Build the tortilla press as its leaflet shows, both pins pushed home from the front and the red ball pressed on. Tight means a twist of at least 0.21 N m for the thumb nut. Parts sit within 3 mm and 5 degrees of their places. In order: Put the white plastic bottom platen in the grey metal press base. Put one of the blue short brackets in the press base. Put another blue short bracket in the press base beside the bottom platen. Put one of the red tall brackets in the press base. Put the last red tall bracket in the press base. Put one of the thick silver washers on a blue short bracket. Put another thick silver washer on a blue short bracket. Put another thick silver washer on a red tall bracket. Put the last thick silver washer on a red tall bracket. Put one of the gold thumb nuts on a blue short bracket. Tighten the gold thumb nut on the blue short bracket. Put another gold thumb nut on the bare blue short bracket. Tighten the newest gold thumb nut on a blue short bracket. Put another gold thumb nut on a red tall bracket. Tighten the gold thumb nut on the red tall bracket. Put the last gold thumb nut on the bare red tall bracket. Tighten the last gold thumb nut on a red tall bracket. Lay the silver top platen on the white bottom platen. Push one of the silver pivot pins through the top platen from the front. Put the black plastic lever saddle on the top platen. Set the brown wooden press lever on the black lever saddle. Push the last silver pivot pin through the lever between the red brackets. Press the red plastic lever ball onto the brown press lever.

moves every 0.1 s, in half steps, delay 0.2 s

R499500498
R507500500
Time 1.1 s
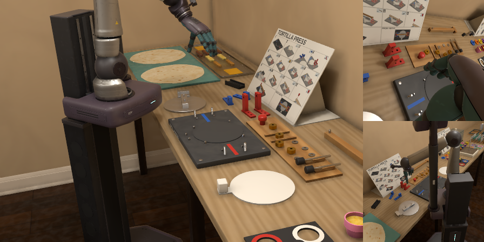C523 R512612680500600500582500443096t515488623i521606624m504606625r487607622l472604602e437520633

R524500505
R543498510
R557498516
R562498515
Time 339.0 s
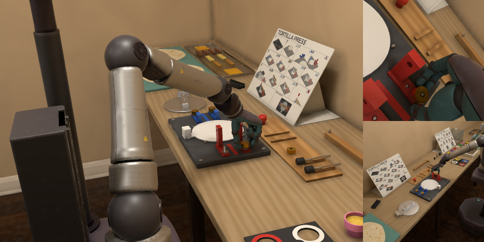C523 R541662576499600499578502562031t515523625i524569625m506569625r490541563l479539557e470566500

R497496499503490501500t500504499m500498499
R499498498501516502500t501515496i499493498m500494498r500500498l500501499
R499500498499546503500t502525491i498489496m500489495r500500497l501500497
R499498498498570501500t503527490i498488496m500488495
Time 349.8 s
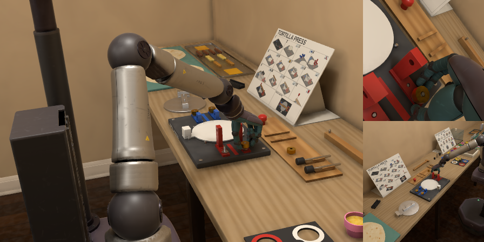C523 R541662576499600499575502566029t515524624i524569625m506569625r490540563l478539558e472565499

R499496498501500502500t501504500i500499500m500499500
R499500498500530500500t502517495i499494498m500493497r500501498l501500498e449514531
R499500498500556500500t502526490i498490496m500489494r500500497
R499500498500576500500t502527490i498489497m500488495l501500497
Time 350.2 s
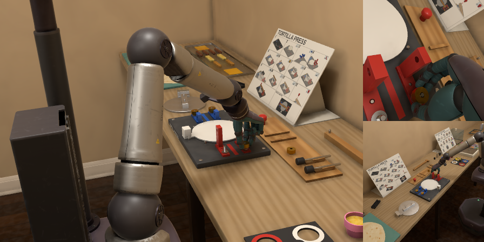C523 R541661576500600500560500580022t515527624i524564625m506564625r490540566l478539560e481562493

R501498497500594500500t503528489i498489496m499486494r500500497
R501496497499610498500t505531487i498487495m499484493r500500497l501500498
R501496497499620498500t505530487l501500498e388618603
R501496497498624497500t505528489i499489496m499485494r500500497l500500498
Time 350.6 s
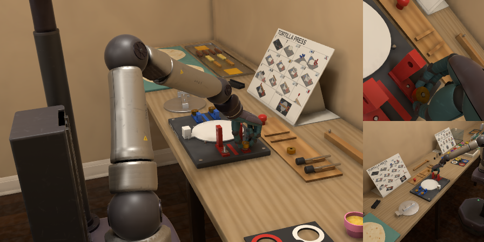C523 R541662576498600500586501551019t514530624i523563624m506564624r490540563l479540557e465568504

R501496497499626498500t505526489m499486494l500500498
R500496496497622499500t506525490i498491497m499486494r500501497l500500498
R500496496499588498500t508522492m500488495l500501498
R500496496497548499500t510520493i497493498r500501498l500501498
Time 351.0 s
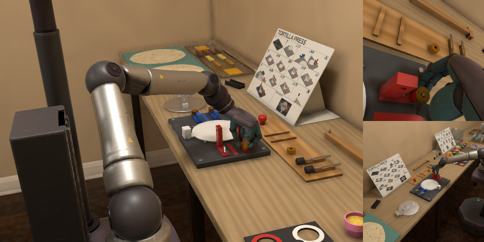C523 R541662576499600500598501482017t511531623i525562624m506564625r490540559l479540554e450588520

Rt511519494m500488495r500501499
Rt512518494i498494498r500501499l500501499
R499496494501502502500t512517495m500489495r500502499l500501499
R498498497500500500500t513516495
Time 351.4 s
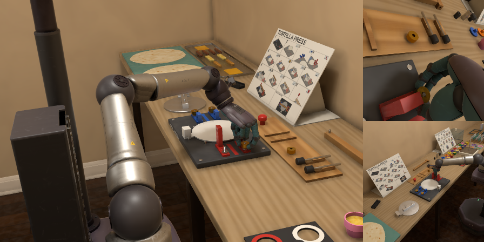C523 R541662577500600500584499446017t509531623i524562624m506565625r490541557l478541552e453597527

hold
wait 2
R499498498500500500500
hold
Rt512517495m499488495
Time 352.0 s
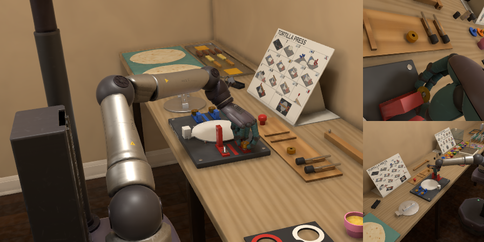C523 R541662577501600499585499447018t512531623i525562624m506566625r490543556l478542551e453598527

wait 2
R499498494501506502500t506509498i499497499m500494498
R500496493501504502500t499500500i501500500m501500500
R500496493501466502500t499498500i500502500m501502500
R500496493501418502500t499496500i500504500m500504500
R499496494501380502500
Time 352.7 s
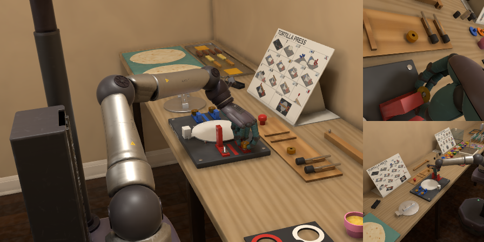C523 R541662577500600500584500446020t513530624i525563624m506566625r490543556l478542551e453597527

R497498495500366500500i500502500m500501500
R498500497502364499500t500500499
R499500498502370499500
R499496498503406498500t502499500i499502500r500500503l501498502
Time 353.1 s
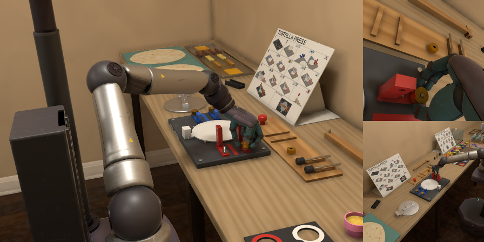C523 R541661576498600499600502500027t512526624i525566624m506570625r490543556l478542551e451583517

R498494501503448498500t502498501i499502501m500501500r500499504l501498503
Rl501498503
Rt502503501i499498501m500496500r500498508l500499507
Rt501504500m500497500
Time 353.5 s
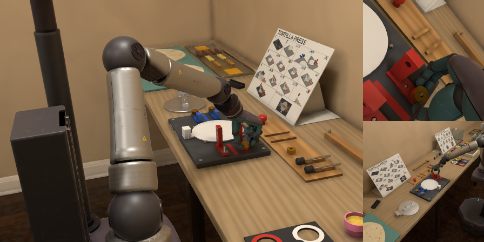C523 R541662576499600499582501557028t513525623i524568625m506569625r490542558l478540553e466567502

Rt502514497i499493498m500494498r500499503l500500503
Rt500504500i500494500m500496500r500500501l501500501
Rt500498500m500499500
Rt501511497i499495499m500495499r499500500l500500499
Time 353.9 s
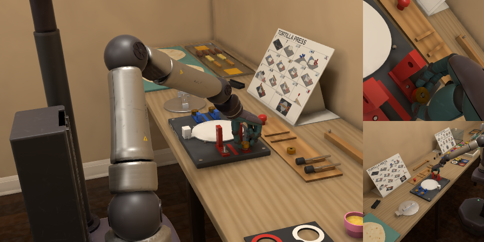C523 R541662576499600500581501558022t515528624i523565625m506566625r490540566l478539559e467567502

Rt503528490i498489495m500489495r500500497l500500498
Rt505539482i498484493m499484492l501500497
Ri498484493r500500497l501501497
R501498497t504537482i497482493m499482492r500500497
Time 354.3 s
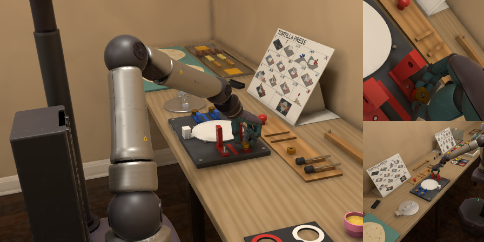C523 R541662576499600500581501558018t515530624i523562625m507564624r490540564l479539558e467567502

Rr500500497l500500498
R501498497500510500500r500500497l500500498
R501498497500522500500r500500497l500500498
R501498497500532500500
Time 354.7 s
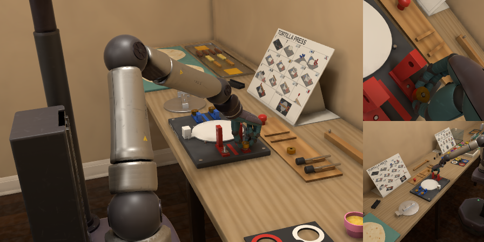C523 R541662576499600500582501558017t515531624i523562625m506564624r490540560l479539554e467567502

R501498497499536498500r500501498l500501498
R502498496499536498500
R502498496500536500500
R501498495500538500500t509536483i498484494m499480491r499501499l500501499
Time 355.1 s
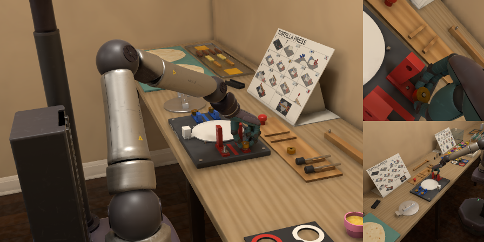C523 R541662577499600500590501543017t512531623i523561625m507565625r490541558l479540552e461570506

R501498495500538500500
R501498495500538500500t512536483i497485494r499501499l500501499e464542534
R501498495500536500500t512534484r500502499
R501498495500536500500t514533485i496487495m498481491
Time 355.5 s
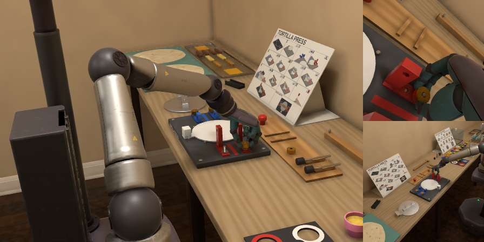C523 R541662577499600500597500524016t510531623i525560624m508565625r490542557l478541551e455576511

R501498495500538500500
R501498495500538500500t516532486
R501498495498538501500t517532486
R500498493498538501500
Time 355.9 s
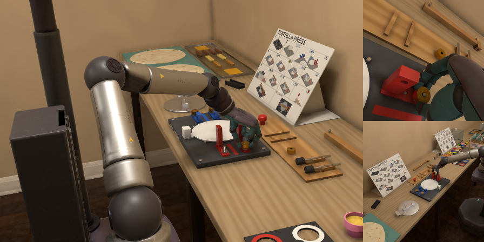C523 R541662577500600501600500503016t508532623i525560624m508566625r490543556l478542551e450582516

R502498492498538501500t518531486
R500498493500538500500
R500498493500538500500t519531486m497481491
R500498493500532500500
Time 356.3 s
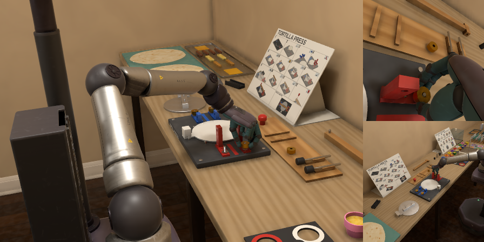C523 R541662577500600500599501483016t508531623i525560624m508566625r490543556l478542551e449587520

R500498493498526501500t520532486
R501498490498520501500
R500498493498516501500t520533484i495486494
R500498491500516500500
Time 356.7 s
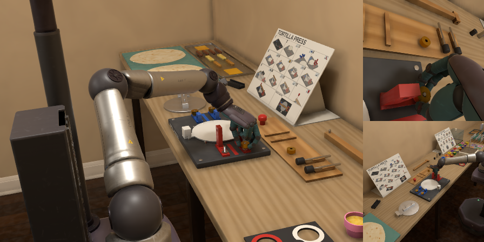C523 R541662577500600500594501467016t510532623i525560624m505565625r490543556l478542551e450592523

R501498490500516500500
R498498488498516501500t506531485i496483493m501477489
R491496492498514501500t491512494i498486494m501484493
R488498500500512500500t489507498i499486495m499488495
